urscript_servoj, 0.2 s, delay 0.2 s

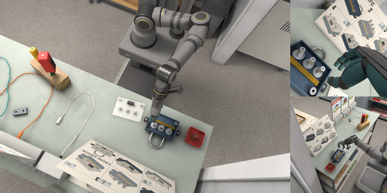R joints -99 74 -97 113 88 53 -22, 476 226 102, 4 3 -100, 100 3 4, 28, tips 13 19 104, 18 59 106, 3 59 105. Torso joints 528. Base. Camera 779 216 990, -39 -7 -92, -39 92 9
servoj([-1.7259, 1.2905, -1.6896, 1.9723, 1.5327, 0.9243, -0.3768])
rq_move(167)
set_thumb([0.013, 0.019, 0.104])
set_index([0.018, 0.059, 0.106])
set_middle([0.003, 0.059, 0.105])
set_torso([0.528])
set_base([0.000, 0.000, 0.0000])

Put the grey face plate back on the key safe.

servoj([-1.7005, 1.2019, -1.6599, 2.2710, 1.7325, 0.9153, -0.8682])
